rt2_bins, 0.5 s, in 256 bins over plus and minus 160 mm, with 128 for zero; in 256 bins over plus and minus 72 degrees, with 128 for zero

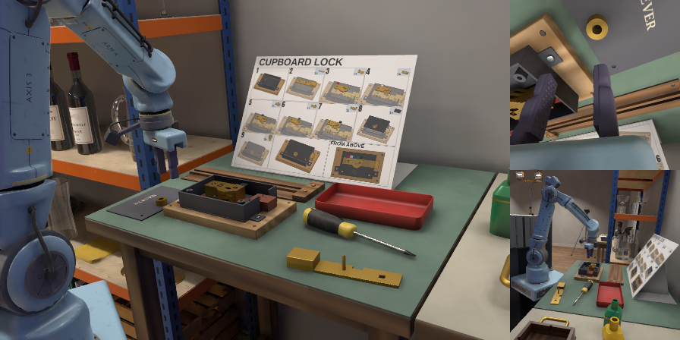R 336 235 83, 0 0 -100, -25 97 0, 39. Base. Camera 124 -684 375, 40 86 -32, 90 -44 -7

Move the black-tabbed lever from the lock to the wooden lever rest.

0 175 93 133 128 128 48 118 128 128 128
